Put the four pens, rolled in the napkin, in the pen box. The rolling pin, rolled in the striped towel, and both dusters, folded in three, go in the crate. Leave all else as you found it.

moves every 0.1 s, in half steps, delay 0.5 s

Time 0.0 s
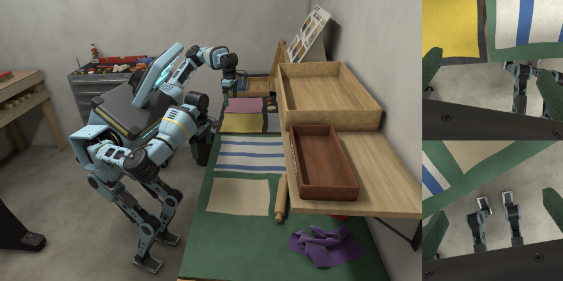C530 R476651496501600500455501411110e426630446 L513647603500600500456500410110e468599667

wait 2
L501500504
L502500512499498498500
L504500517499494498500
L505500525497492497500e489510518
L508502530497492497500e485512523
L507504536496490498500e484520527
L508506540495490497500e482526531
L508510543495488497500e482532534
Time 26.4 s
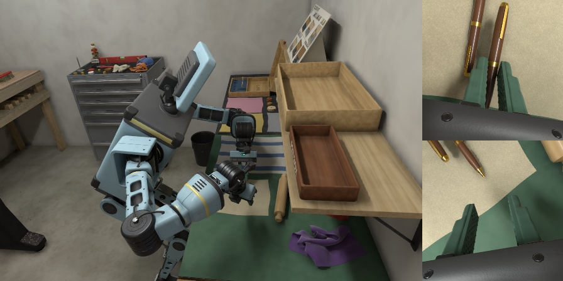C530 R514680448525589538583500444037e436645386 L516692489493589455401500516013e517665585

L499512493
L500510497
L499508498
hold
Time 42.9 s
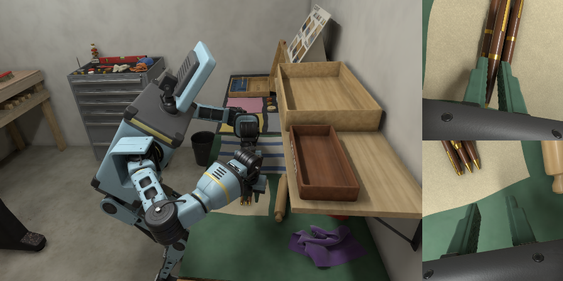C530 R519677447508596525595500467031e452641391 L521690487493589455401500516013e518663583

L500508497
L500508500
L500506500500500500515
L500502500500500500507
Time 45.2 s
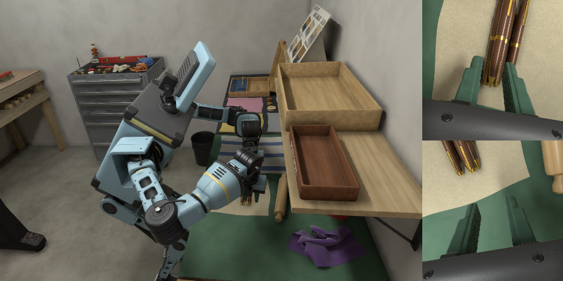C530 R519677447508596525595500467031e452641391 L525687487494593465401500515024e518657580

L520498520516500497500e499476490
L511498509510500499500
hold
L500500500
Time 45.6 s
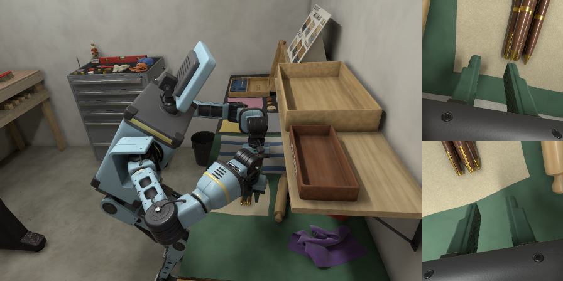C530 R519677447508596525595500467031e452641391 L532685495497599483401500516028e518650577

hold
hold
hold
R510510505494496502500 L503506497502500499500
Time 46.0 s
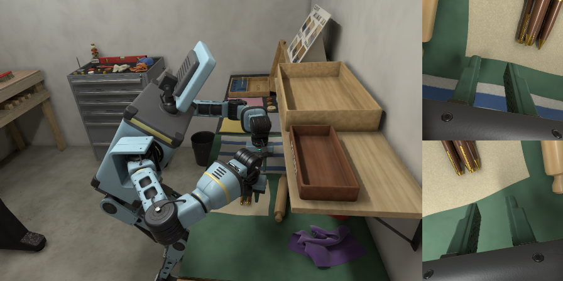C530 R519677447508596525595500467031e452641391 L535685497498600491401499516028e518646575

R519520513488492502500 L505510493504500499503
R527526519484490503500 L508516491504500499500
R528530518483490504500 L508518488506500498500
R530534519483488504500 L508520488506500498500
R531536521483488504500 L508520488504500499500
R528534521483488504500e550500534 L508520488504500499500
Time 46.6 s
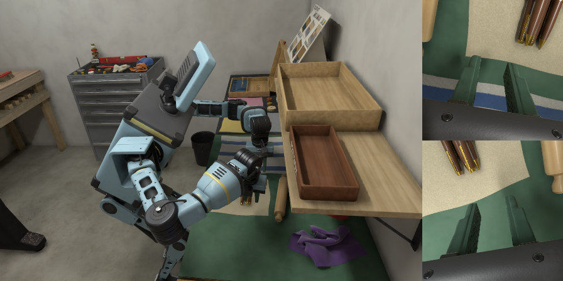C530 R521679448507597522595500469031e456641393 L535686497499600492401500516029e518647574

R524534519485490505500e543500532 L507520489504500499500
R520530514488492502500e532504525 L505520490504500499500
R513526512493496501500e520506517 L505518493
R508526509497498500500e511508509 L500520497
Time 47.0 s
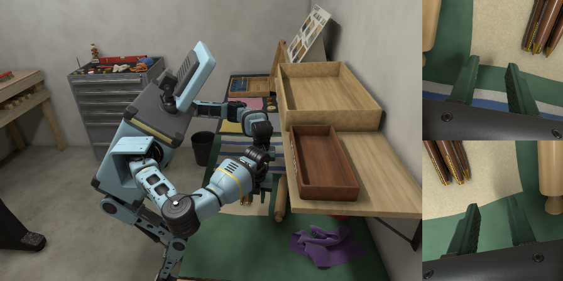C530 R528686453503600509598499478031e467642399 L537690494499600497401500516031e517647569

R504524507 L500518497
R501522504 L499518498
R501518504 L500514497
R501514504 L502512499
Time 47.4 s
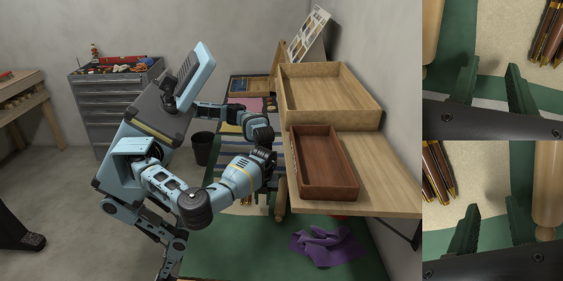C530 R532692456500600501599500484031e474643405 L538694493500600500401500516031e516649565

R501510502 L500508500
R500506500
L500502500
hold
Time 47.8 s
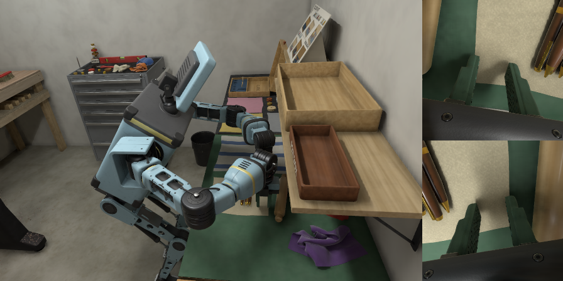C530 R532697457500600500599500484031e475645405 L538698492500600500401500516031e515651565

hold
R500504500 L497502500
R497506500 L494506500
R496508501 L496508501
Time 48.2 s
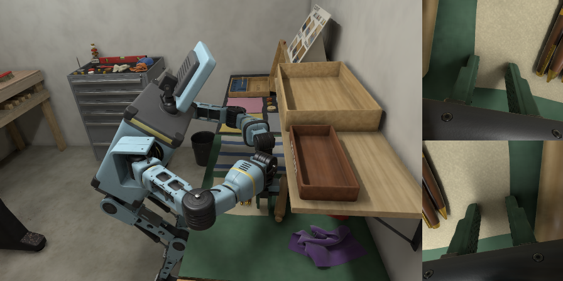C530 R533699458500600500599500484031e475645406 L538699492500600500401500516031e515651565

R496510501 L496506501
hold
L500502500
hold
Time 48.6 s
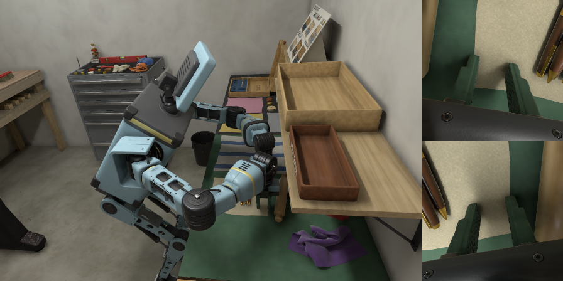C530 R533699458501600500599500484031e475645405 L538700492500600500401500516031e515652565

hold
R497508500
R497504500500500503497 L500504500500500500496
hold
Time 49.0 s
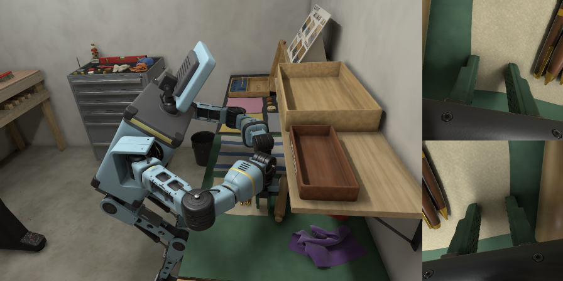C530 R532699458501600500599499484030e475646405 L537701492500600499401500516031e515652565

R498504501
R498504501500500500500 L500504500
R498504501500500500496 L500504500502500499496
R497504500 L498504501
R494504500501500502495 L496504501500500500495
R493504501 L496504501
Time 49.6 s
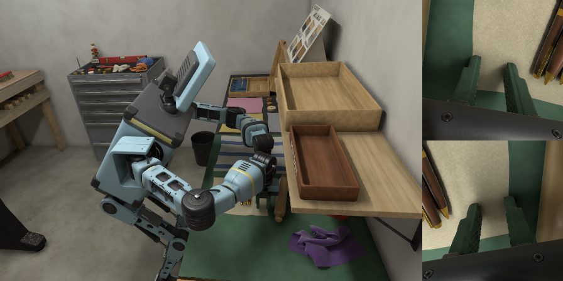C530 R532699458500600500599500484028e475645406 L537701492500600499401500516028e515652565

R493504501500500500495 L496504501501500502495
R493504501 L493504501
R493504501498500501496 L493504501500500500496
R493504501 L493504501
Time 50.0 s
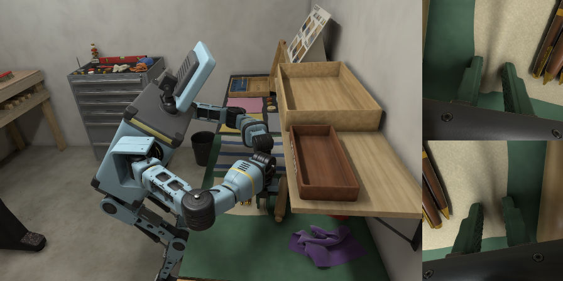C530 R532699458501600500599499484019e474646405 L537701492500600500401500516019e515652566

R493504501501500502497 L494504502500500500497
R493504501501500502500 L496504501
R494504500 L496504501
hold
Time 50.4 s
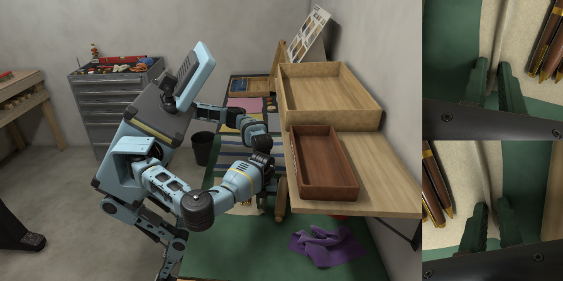C530 R530699458501600500599499484010e474646405 L536701492500600500401500516010e515653566

hold
R499504498500500500495
R497504500
L497504500
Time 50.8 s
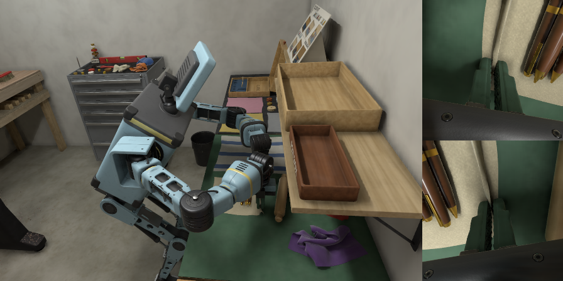C530 R529699458500600500599500484005e473646404 L535701493500600500401500516006e516653567

hold
hold
hold
hold
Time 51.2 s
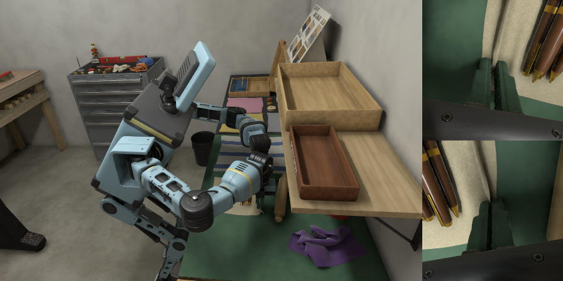C530 R529699458501600500599499485002e473646404 L534701493500600500401500516006e516653567

hold
hold
hold
hold
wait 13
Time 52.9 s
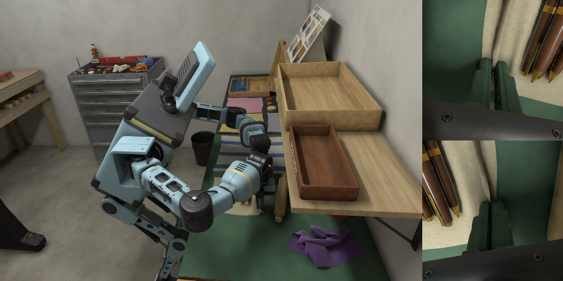C530 R529699458501600500599499485002e473646404 L534701493500600500401500516006e516653567

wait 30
R497498500 L500498500
R497490500499500498500 L498490501500500497500
R497482500498500494500 L496482501499500493500
R496478501499500493500 L496478501498500491500
R493480501499500490500 L496480501498500491500
R491482502498500488500 L493482501499500490500e504484507
R490482501497500487500 L490482501498500486500e505480512
R488484502497500484500 L488484502497500481500
R487486503497500479500 L487486503496500480500
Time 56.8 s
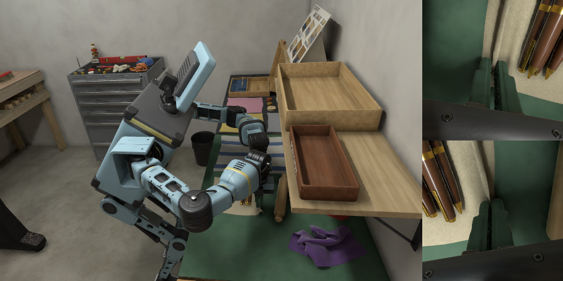C530 R528696458504600499599496485002e472644403 L533697493504600499401504516006e516651568

R484488503498500476500 L484488503496500477500
R483488501496500474500e472490482 L483490504496500474500
R481492503495500475500 L483494504495500475500
R483496504496500477500 L484496503496500477500
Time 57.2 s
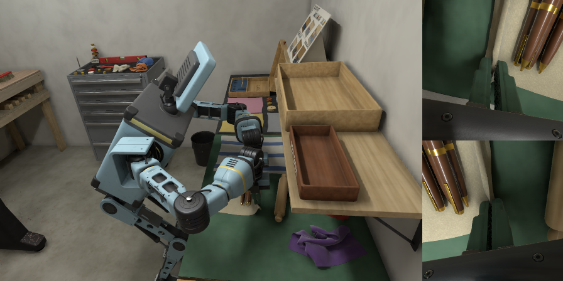C530 R526692459514599498598486485002e469643401 L532694493515599498402515516006e517648570

R484500503497500479500 L484500503497500479500
R483500501496500480500 L483500501497500479500
R483500501496500480500 L484500503496500480500
R484500503496500480500 L484498503497500481500
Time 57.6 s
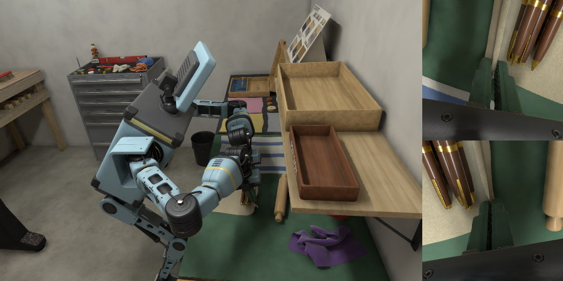C530 R523690459532595495593467485002e463642397 L528691494532595494407533515006e518646572

R486500502497500481500 L487498503499500483500
R488500502497500487500 L488500502498500486500
R491500502498500491500 L491502502498500491500
L496502501499500496500
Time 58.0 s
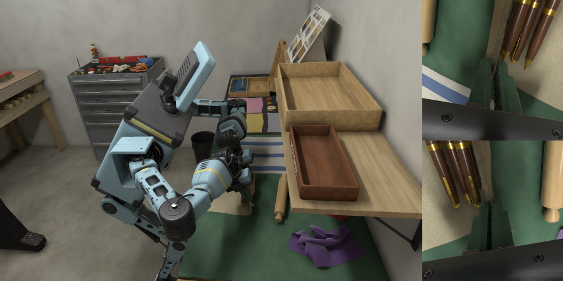C530 R519690460547588493587453486002e459643394 L524691494547588492413547514006e518645572

hold
hold
hold
R496500501501500502500 L496500501500500497500
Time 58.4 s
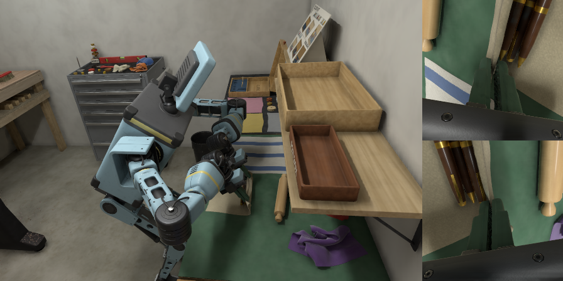C530 R516690460556582491581443487002e457645393 L522691494556582491419557513006e517645571

R490502501501500507500 L493502501499500496500
R486504502501500510500 L491504502499500493500
R484506503502500512500 L490504503498500491500
R481506503502500512500 L487504503498500491500
R483506501502500512500 L488506502498500491500
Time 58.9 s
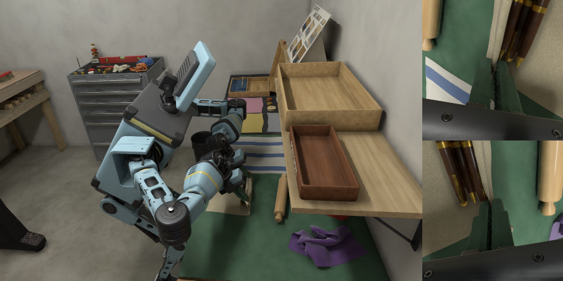C530 R516690460556583491582444487002e457645393 L521691495557582491419558513006e517645571

R486506502502500512500 L490506501499500490500e497490487
R486508502502500509500 L491506502499500490500e497480487
R486510502501500507500 L491504502498500491500e497480490
R488508502501500507500 L491506502499500493500e495484488
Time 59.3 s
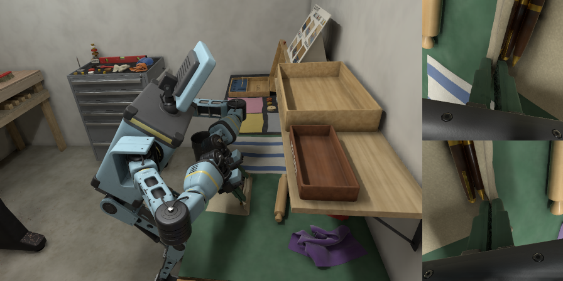C530 R513691461549587492586450487002e457644393 L519692495562578490423562512006e517645570

R491508502501500507500 L494506502499500493500e495490488
R493508501 L494504502
L497502503500500497500
hold
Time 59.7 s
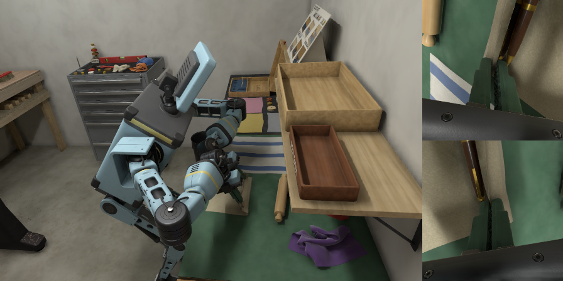C530 R509692461543590494589456486002e457645393 L517693495567573489427568511006e517642568

hold
L500500500
hold
L500500500500500500512
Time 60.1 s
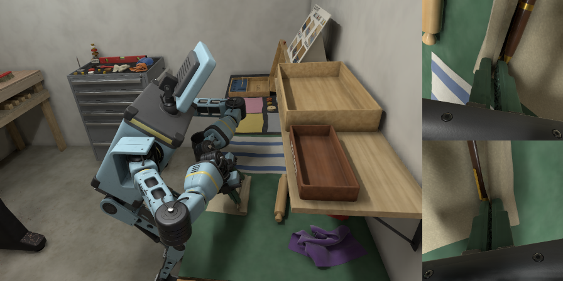C530 R508694462541591494590459486002e457645393 L516694496570571489430571511006e516641567

hold
hold
hold
hold
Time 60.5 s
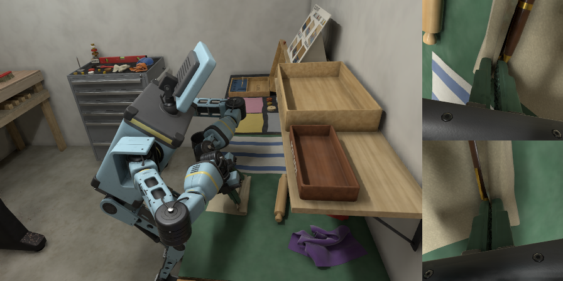C530 R508694462541591494590459486002e457645393 L516694496570571489430571511006e516641566

L496500501
L490498501
L486496502e496488493
L481494503e496476493
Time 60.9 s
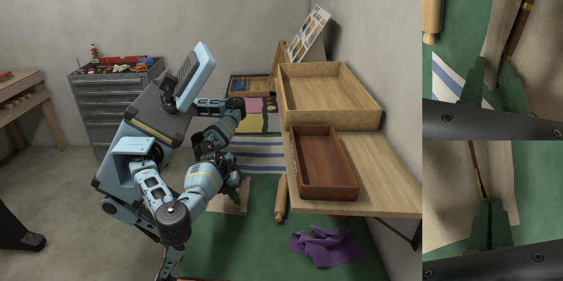C530 R508694461541591494590459486002e457645393 L516694496570571489430571511018e516641566

L481494503e495474491
L483494504500500503503e495480491
Re501496502 L485490510501500507500e500478503
L485486516502500514505e503482516
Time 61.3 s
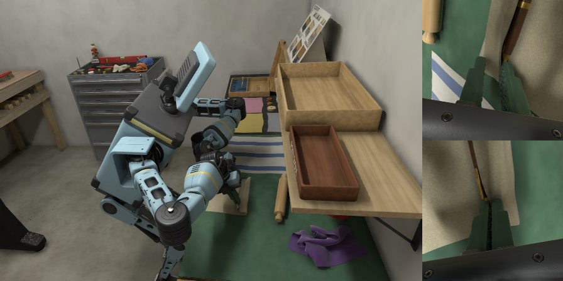C530 R508694461541591494590459486002e457645393 L514694496570571489430571511018e516640566

L487482522504500523500e508484530
L486482527506500532500
R500500500 L489478533507498536500
L489478533508498538505
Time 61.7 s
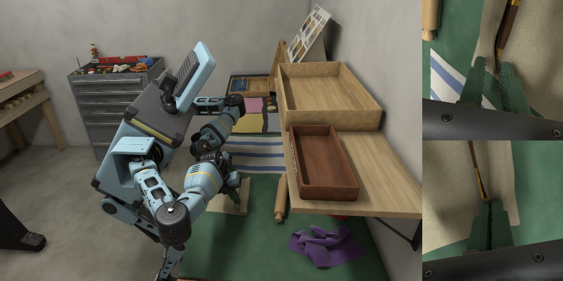C530 R508694461540591494590459486002e457645393 L510692497568572489429569512021e515635565

L490480532507500536500
L492482531504500533500
L495486525505500527500
L496490517504500520500
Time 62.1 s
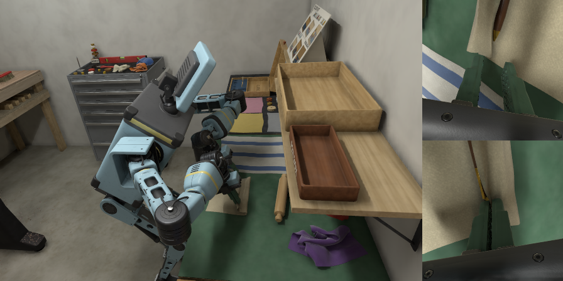C530 R508694461541591494590459486002e457644393 L507688503552585492416552513023e517633573

L498494507
L500498503501500502503
L500500500
L500500500500500500500
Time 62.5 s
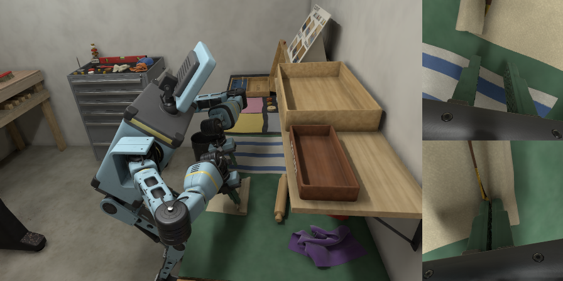C530 R508694462541591494590459486002e457644393 L505684509530595495406530515028e519635582

hold
hold
hold
hold
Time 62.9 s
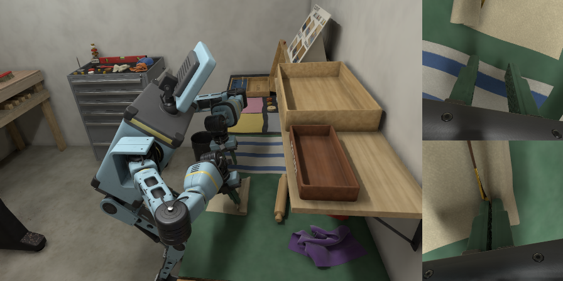C530 R508694461541591494590459486002e457644393 L505683510526597496405526515031e519635583

R500500500500500500515
R500500500500500500514
hold
hold
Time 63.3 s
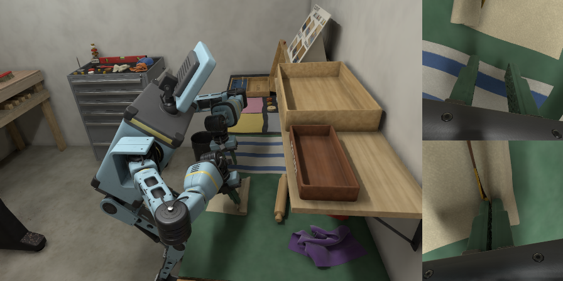C530 R508694462541591494590459486002e457644393 L505683510525597496405526515031e519635583

hold
R497498500500500503500
R494496500
R490494498501500504500
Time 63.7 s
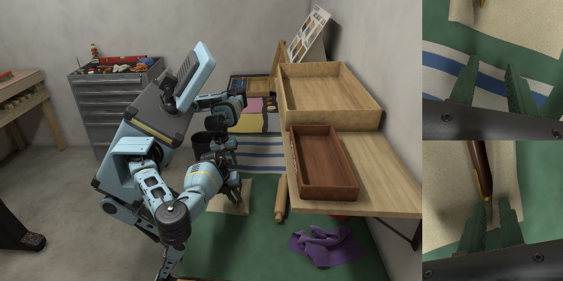C530 R508694462541591494590459486016e457644393 L505683510526597496405526515031e519635583

R487492498501500507500
R486488496502500509500
R485488497502500509504
R483486496502502512500
R483482496502500514503
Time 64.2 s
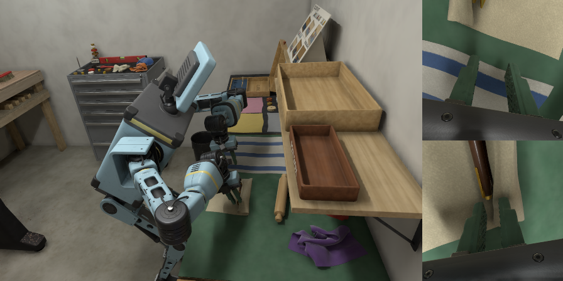C530 R507693461539592494591460486016e456644393 L505683510526597496405526515031e519635583

R482476494503500519500
R481474493504500520503
R481474493504500520500
R481476493503500521504
